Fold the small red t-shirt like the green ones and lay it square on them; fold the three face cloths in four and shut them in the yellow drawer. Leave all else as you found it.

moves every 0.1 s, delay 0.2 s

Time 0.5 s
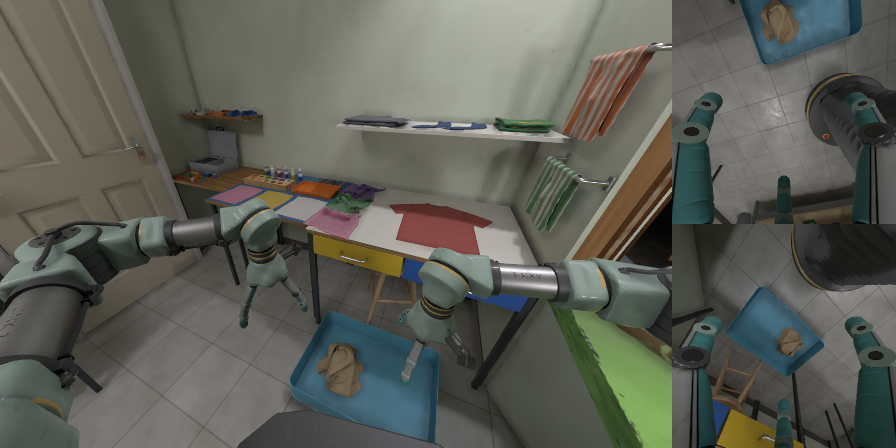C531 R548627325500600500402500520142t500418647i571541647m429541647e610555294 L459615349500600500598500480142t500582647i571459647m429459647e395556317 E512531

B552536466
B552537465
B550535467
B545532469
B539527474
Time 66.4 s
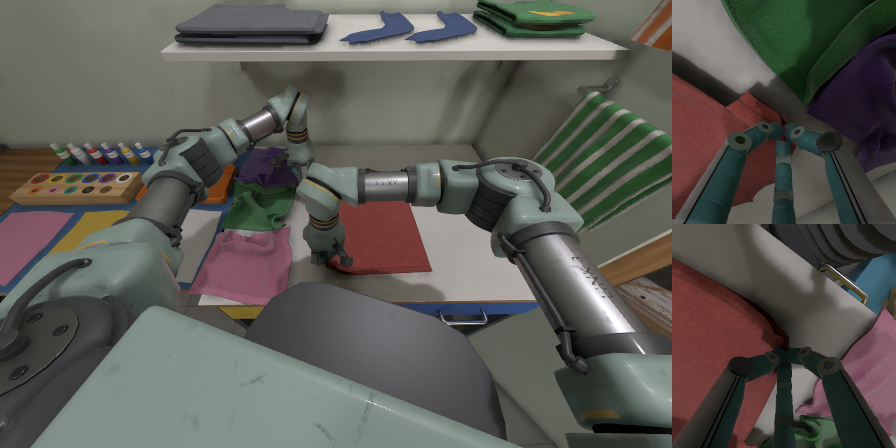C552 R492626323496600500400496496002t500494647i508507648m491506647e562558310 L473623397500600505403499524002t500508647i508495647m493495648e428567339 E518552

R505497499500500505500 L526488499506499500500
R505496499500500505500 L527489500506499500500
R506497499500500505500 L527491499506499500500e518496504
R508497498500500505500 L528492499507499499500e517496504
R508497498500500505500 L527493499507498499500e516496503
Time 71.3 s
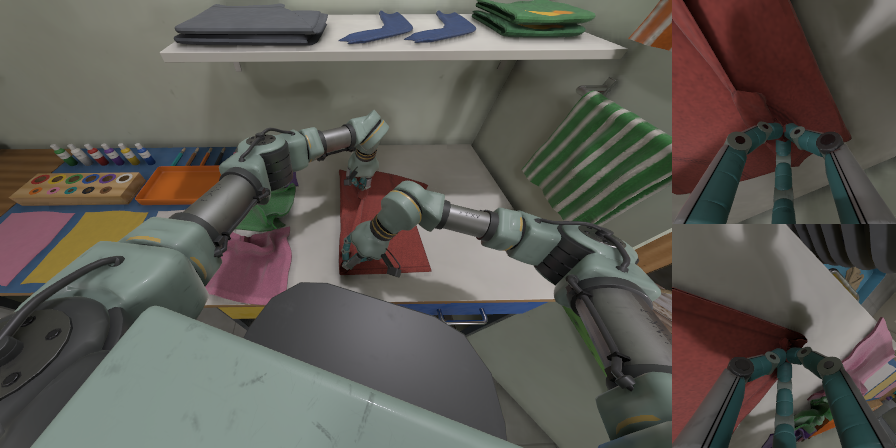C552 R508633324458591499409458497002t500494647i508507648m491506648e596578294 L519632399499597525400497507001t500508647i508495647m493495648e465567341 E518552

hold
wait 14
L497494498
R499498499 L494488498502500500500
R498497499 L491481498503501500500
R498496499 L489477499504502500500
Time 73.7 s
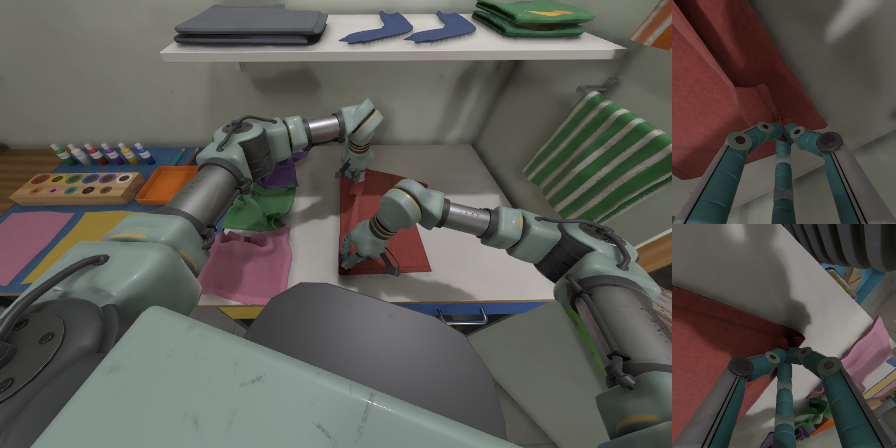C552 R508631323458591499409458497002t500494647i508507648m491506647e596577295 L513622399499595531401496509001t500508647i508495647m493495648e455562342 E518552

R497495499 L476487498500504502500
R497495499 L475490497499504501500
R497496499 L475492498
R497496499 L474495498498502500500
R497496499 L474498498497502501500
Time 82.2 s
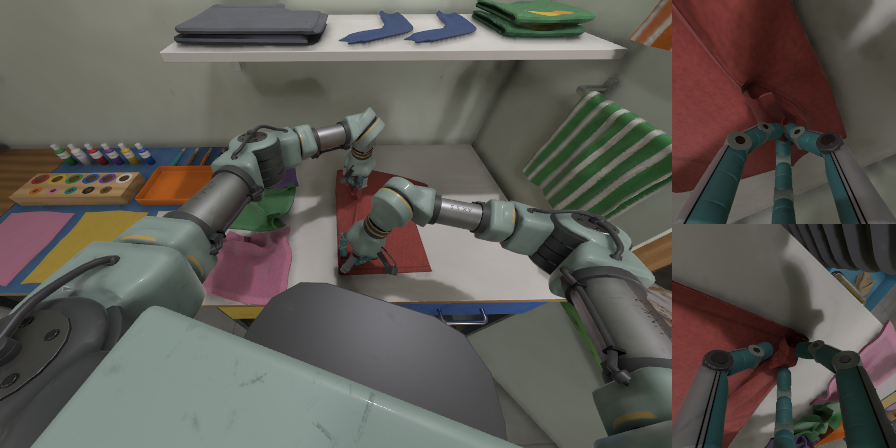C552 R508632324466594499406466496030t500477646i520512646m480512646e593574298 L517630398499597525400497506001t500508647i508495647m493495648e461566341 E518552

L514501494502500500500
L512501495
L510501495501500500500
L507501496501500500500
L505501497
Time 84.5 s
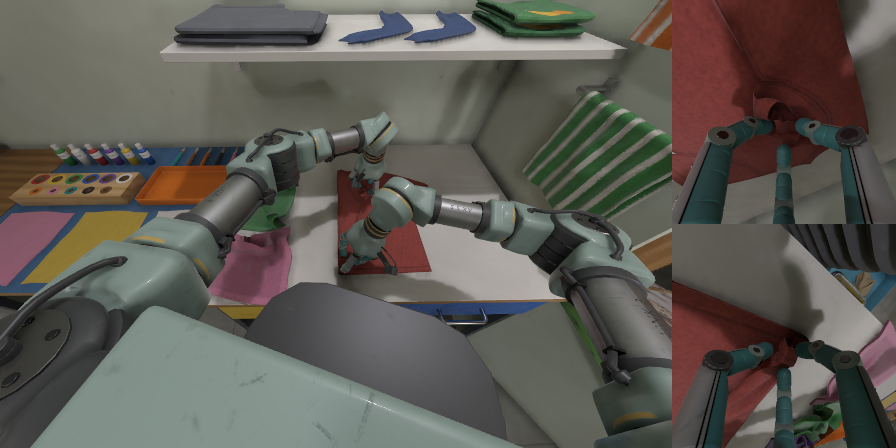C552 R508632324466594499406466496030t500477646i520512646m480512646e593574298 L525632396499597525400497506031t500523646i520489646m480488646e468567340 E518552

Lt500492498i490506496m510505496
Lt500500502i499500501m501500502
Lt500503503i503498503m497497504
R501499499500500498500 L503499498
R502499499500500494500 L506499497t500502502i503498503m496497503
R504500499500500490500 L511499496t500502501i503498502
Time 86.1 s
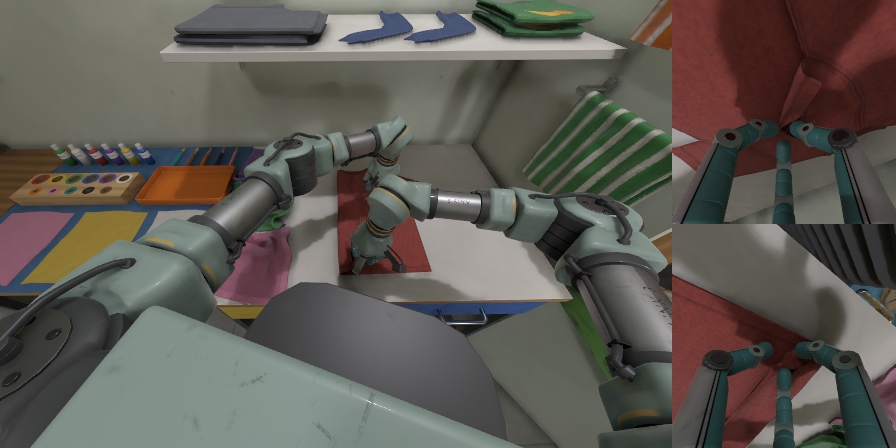C552 R517633324484599500401484496030t500477646i520512646m480512646e592566300 L536632395502596527400500507017t500517646i514492646m486492646e478567337 E518552

R512499499500500499500 L509498498502500499500
R509498499500500499500 L506499498i503498501
R506498500 L504499498501500499500
R503499500 L502499498
hold
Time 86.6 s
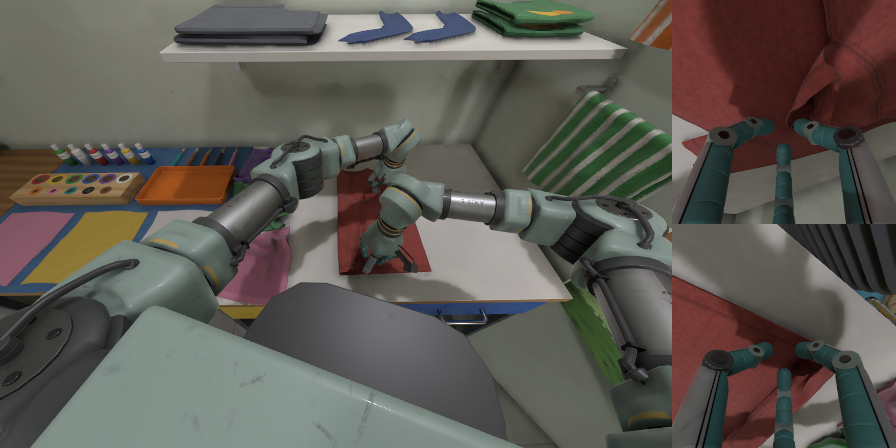C552 R523633324485599500401485496030t500477646i520512646m480512646e596565298 L541632394503595530400501507028t500522646i519489646m481489646e481568336 E518552

hold
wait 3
R498498499
L498498498
hold
hold
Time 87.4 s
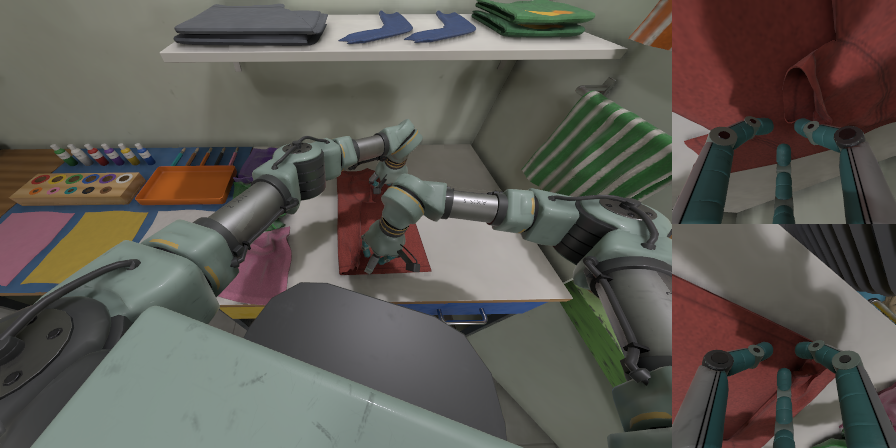C552 R524633324486599499401486496030t500477646i520512646m480512646e596565298 L542632394504595530400502507029t500522646i519489647m481489646e482568336 E518552

hold
hold
R503492499500500498500 L498491493
R506484500500500497500 L496483487e488488507
R512475501500498496500 L491474480500501500500
R517472501501496495500 L484471476499503501500
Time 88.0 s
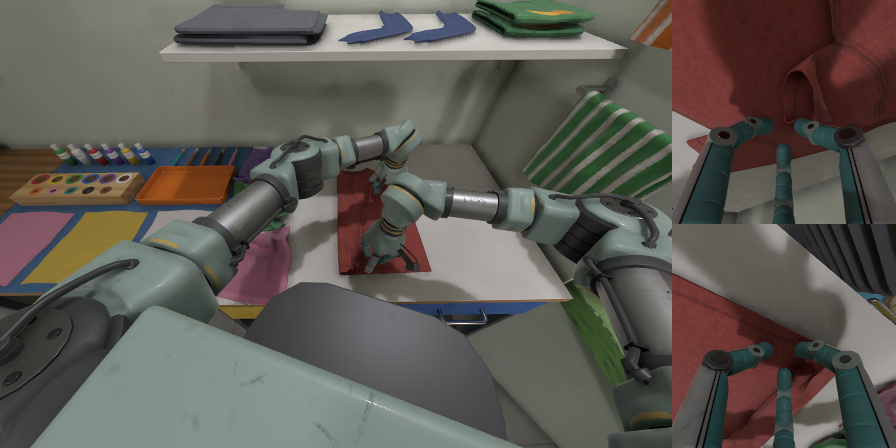C552 R524632324487599500401487496030t500477646i520512646m480512646e596565298 L541631393504595530400502507029t500522646i519489647m481489646e480568336 E518552

R522471502501491495500 L476472473496506503500
R525474503501487495500 L470475473494509504500
R527477504501484495500 L467477473493510505500
R527479504501484496500 L466480474493511505500
R525480504500485496500 L468482476494510505500
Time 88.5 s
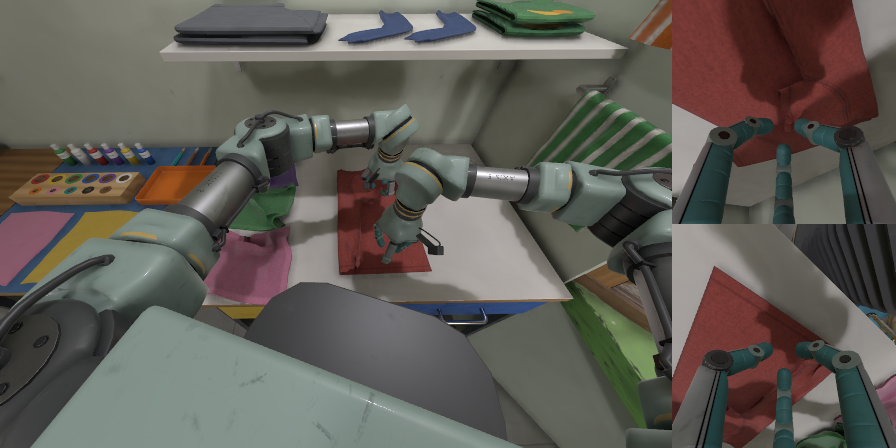C552 R534620326494600500401494484030t500477646i520512646m480512646e600553297 L532619382503596526401499515029t500522646i519489647m481489646e466559342 E518552

R522483503500487497500 L472484480495509504500
R516487502500491497500 L479488484496506503500
R511491501501494498500 L485491490497504503500
L492495493
R502497499
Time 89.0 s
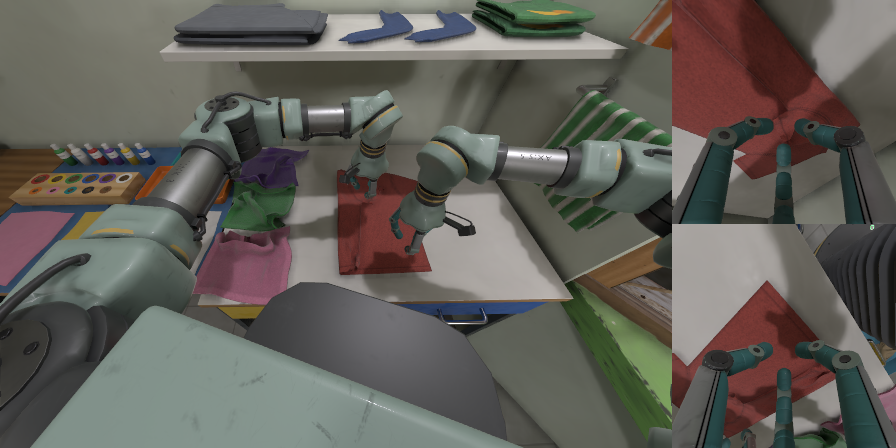C552 R544613328499600500407499464030t500477646i520512646m480512646e605543294 L520613373500598519404495529029t500522646i519489647m481489646e452552344 E518552

R501499499500499500500
hold
R500499499
hold
hold
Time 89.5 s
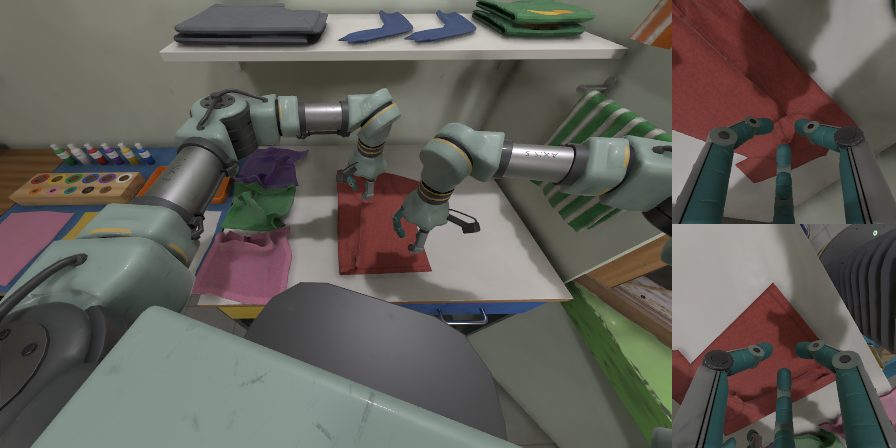C552 R545612328500600500407500462030t500477646i520512646m480512646e606542293 L518612372499599517405494530029t500522646i519489647m481489646e451551344 E518552

L500499500
L501499500
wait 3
R510499504500502500500t500496500i504502500m496502500 L499499489499503500500
R521499510500504500500 L498499477497506500500
R536500517500506500500 L498498462494509500500
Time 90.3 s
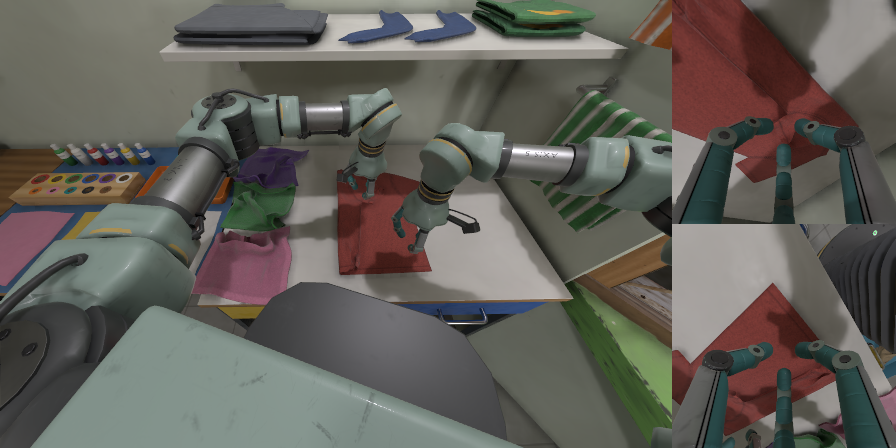C552 R545612328500600500407500462030t500477646i520512646m480512646e605542293 L519612372499599517405494530029t500522646i519489647m481489646e451551344 E518552

R545500521500507500500 L498498453493510501500
R551501524500508500500 L498498448492512501500
R552501525500508500500 L499499447492512501500
R548502523500508499500 L504500449492512501500
R544502521500508499500 L511501451493511501500
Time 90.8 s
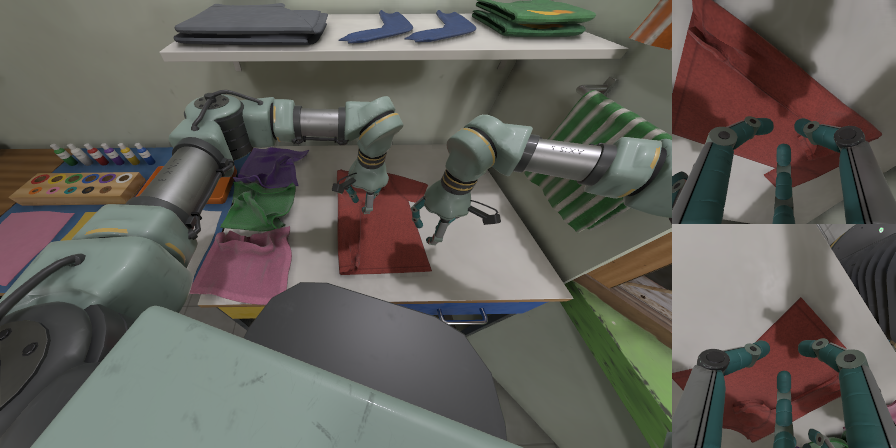C552 R561613336499600500404499471038t500473646i524514646m476514646e612542288 L518612356500600510410496543029t500522646i519489647m481489646e448551344 E518552

R538502519501507499500 L521502454495509500500
R534502516501506500500 L529503456497507500500
R530502514501506500500 L537504458499506500500
R527503513500506500500 L541504460500506500500
R526503512500506499500 L543504460500506500500
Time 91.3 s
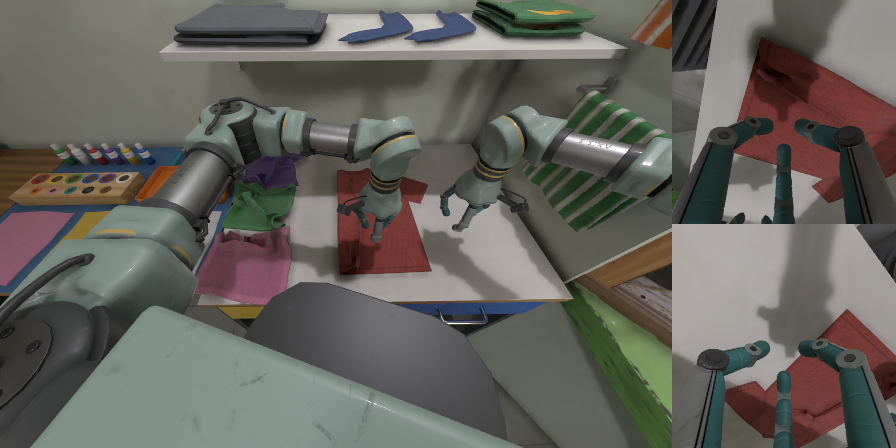C552 R581614346500600500402500482039t500473646i524514646m476514646e615543285 L525613334500600500418500557029t500522646i519489647m481489646e455553343 E518552

R525503512500505499500 L543504461500506500500
R525502512501505499500 L543504461500506500500
R524502512501506500500 L542504462500505499500
R522502511501505500500 L538504465500505499500
R518502509500505500500 L532503470500504499500
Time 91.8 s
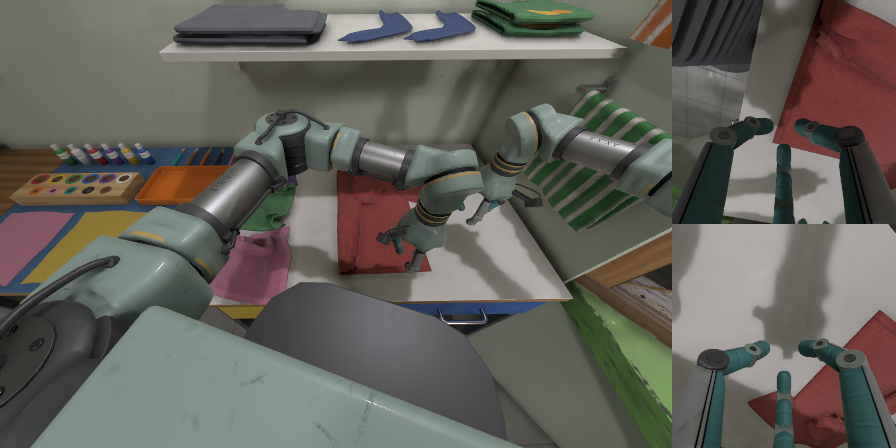C552 R593616352500600500400500491039t500473646i524514646m476514647e615545286 L544615316499600500424499564029t500522646i519489647m481489646e478556339 E518552

R513501507 L524502477500503500500
R509500504500502499500 L516501484500502500500
R504499502 L508500491
hold
hold
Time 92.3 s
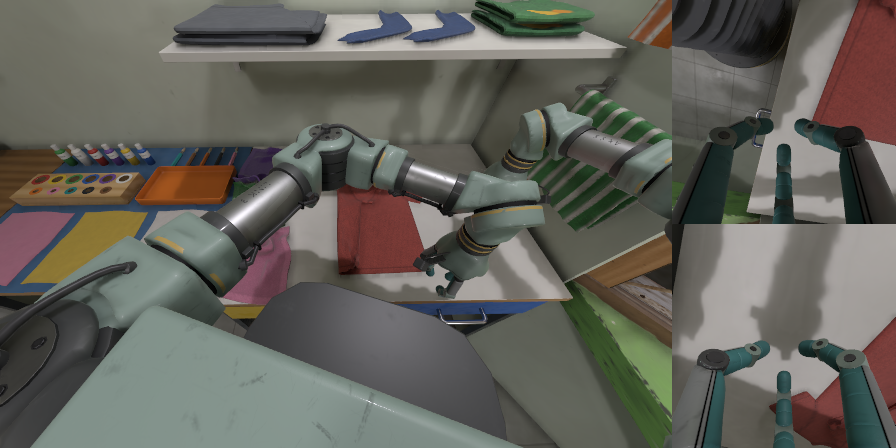C552 R601618357500600500400499497039t500473646i524514646m476514646e613547288 L558617304499600500427499569029t500522646i519489647m481489646e494557331 E518552

hold
hold
hold
L498499499
hold
R498498499 L498499500
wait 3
B500500501
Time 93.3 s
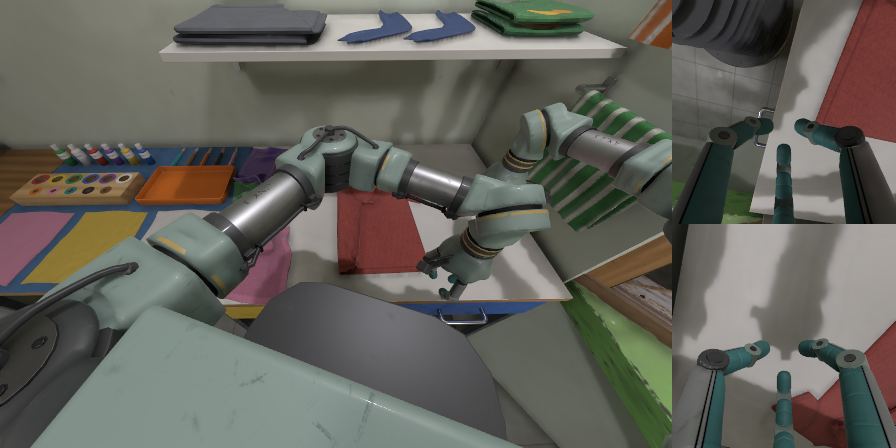C552 R602618357500600500400500498039t500473646i524514646m476514646e613547288 L559618303499600500428499569029t500522646i519489647m481489646e495557331 E518552

R499498499 B500496508
B501489520
B502480535
B504473549
B505467560
B506463569
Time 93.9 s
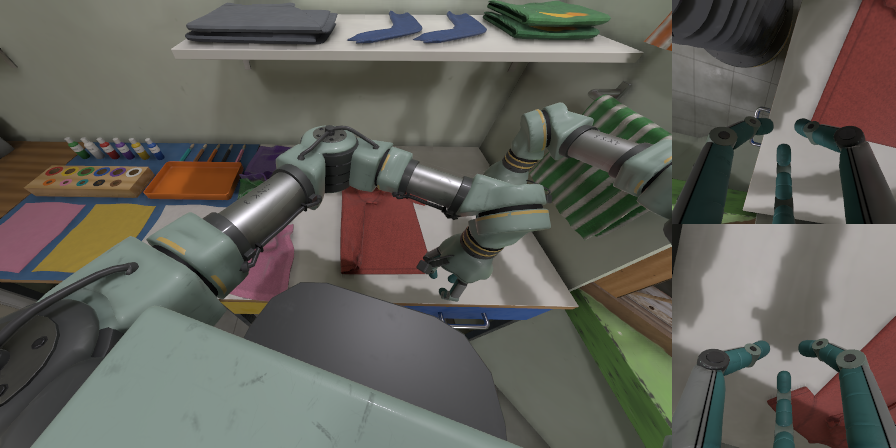C552 R602617357500600500400500498039t500473646i524514646m476514646e614547288 L560617303500600500428500569029t500522646i519489647m481489646e497557331 E518552

B506460574
R498498499500501500500 B506459576
B506460575
B506462570
B505466563
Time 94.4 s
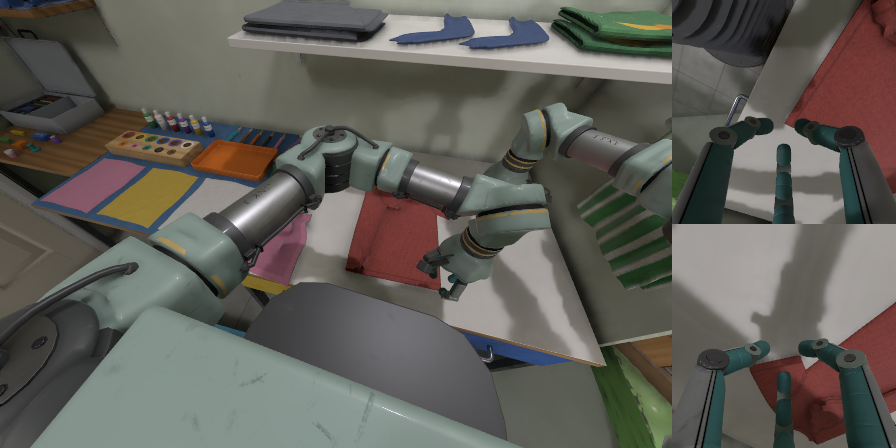C552 R602618357500600500400500498039t500473646i524514646m476514646e613547288 L559618303499600500428499569029t500522646i519489647m481489646e495557331 E518552

B504471553
B503478540
B502486525
B500495511
hold
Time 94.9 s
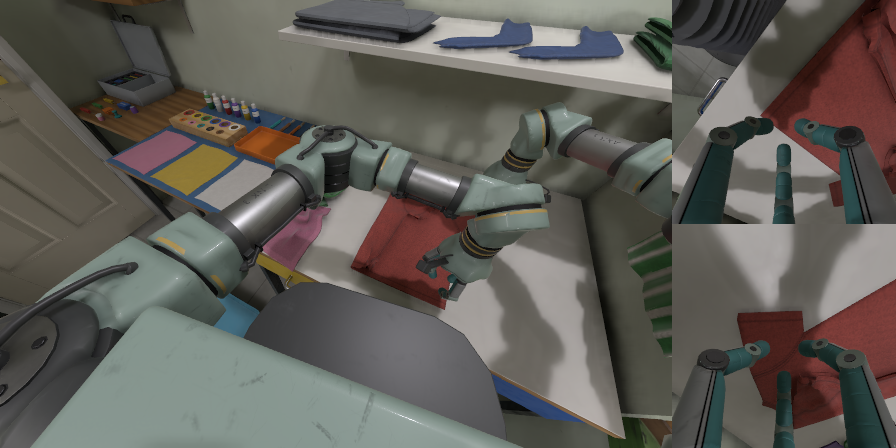C552 R601618357500600500400500498039t500473646i524514646m476514646e612547288 L559618303499600500428499569029t500522646i519489647m481489646e494557331 E518552

hold
hold
hold
hold
hold
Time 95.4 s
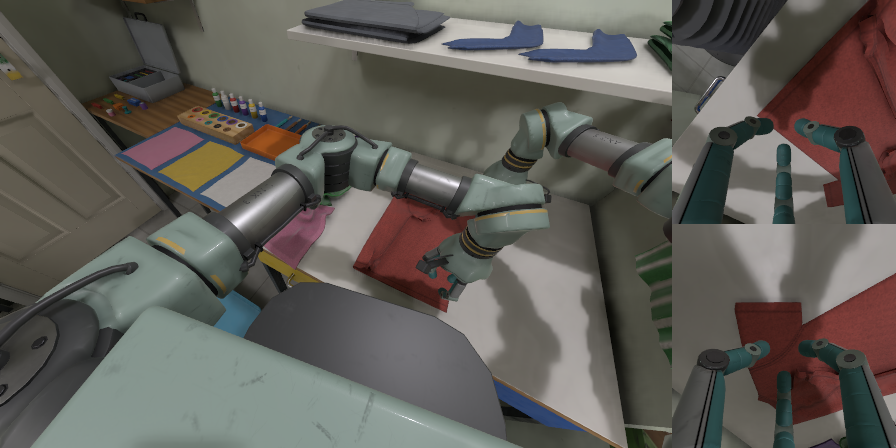C552 R602617357500600500400500498039t500473646i524514646m476514646e613547288 L559617303500600500428500569029t500522646i519489647m481489646e496557331 E518552

hold
hold
E492500
E468500
E436500
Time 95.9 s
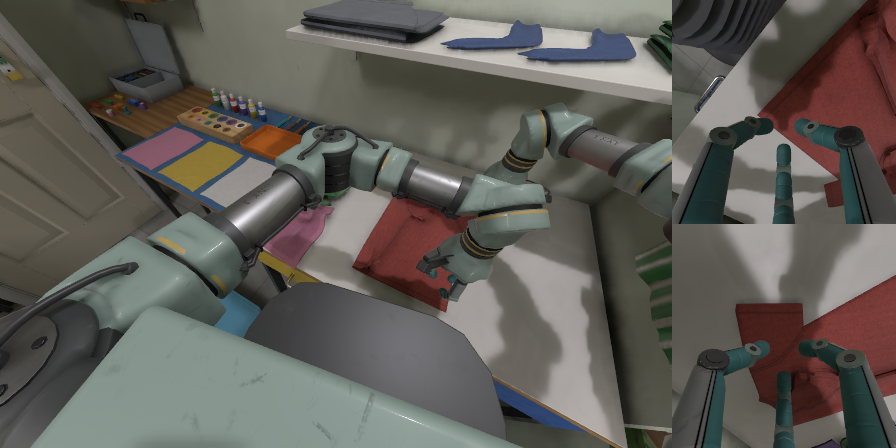C552 R602617357500600500400500498039t500473646i524514646m476514647e613547288 L559618303499600500428499569029t500522646i519489647m481489646e495557331 E518552

E408500
E398500
E411500
E441500
hold
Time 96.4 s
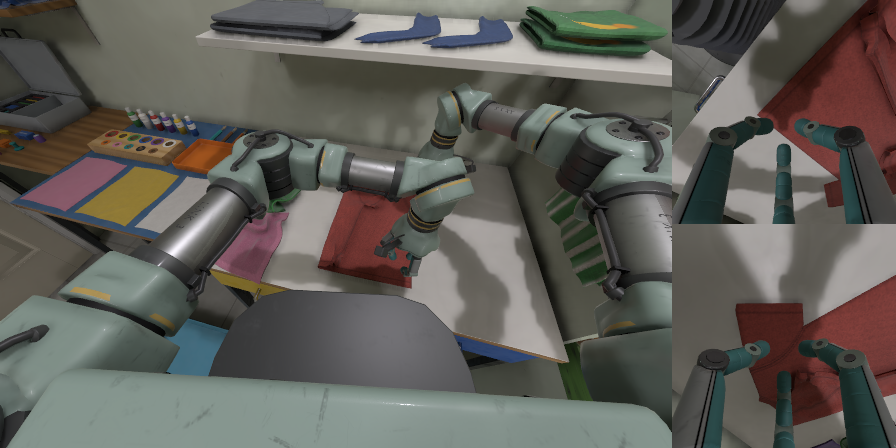C552 R566617379500600500404500473039t500473646i524514646m476514646e595547315 L539618316499600500412499548029t500522646i519489647m481489646e470557326 E503552

hold
hold
hold
hold
hold
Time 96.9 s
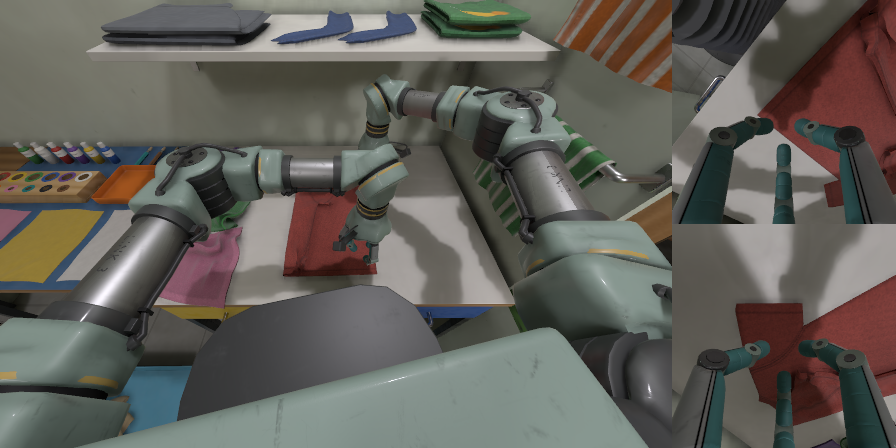C552 R526617391500600500414500449039t500473646i524514646m476514646e570547337 L516618323499600500403499524029t500522646i519489647m481489646e447557315 E488552

R504502501500503500500 L502502499500497500500
R509506503500506500500 L504506499500493500500
R514511507500510500500 L507511498500489500500
R517513509500512500500 L509513498500486499500
R517513509500512500500 L509514498501486499500
R515512508500511500500 L508512499501487499500
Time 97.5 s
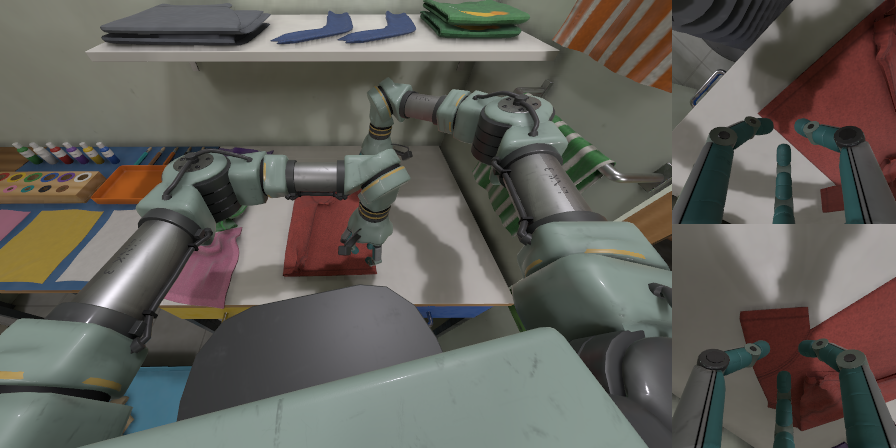C552 R529620393500600500410500456039t500473646i524514646m476514646e570548337 L518620323499600500401499514029t500522646i519489647m481489646e448560315 E488552

R511508505501509499500 L505508499501491500500
R508506503501506499500 L504505498500494500500
L502502499500497500500
R502500500500501500500
L499499499
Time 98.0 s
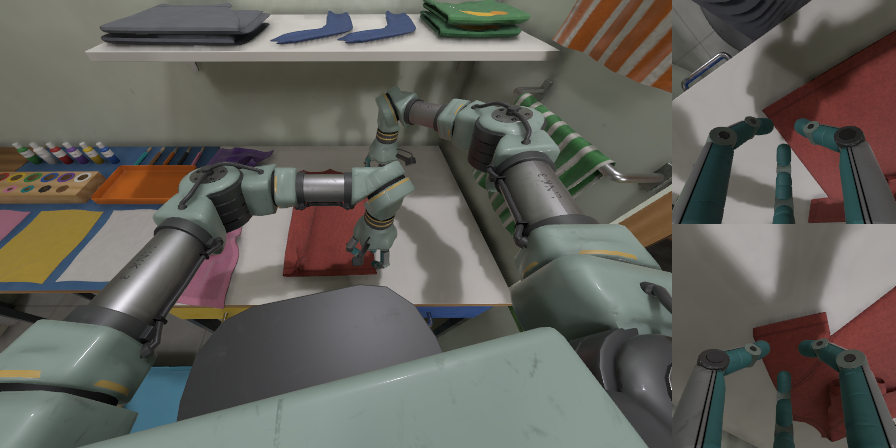C552 R535626397500600500405500469039t500473646i524514646m476514646e570552337 L521625323500600500400500498029t500522646i519489647m481489646e451565314 E488552

R499498498
hold
L499499499
R501500499 L500501499
R502503500 L500504498
R503507500 L501507498
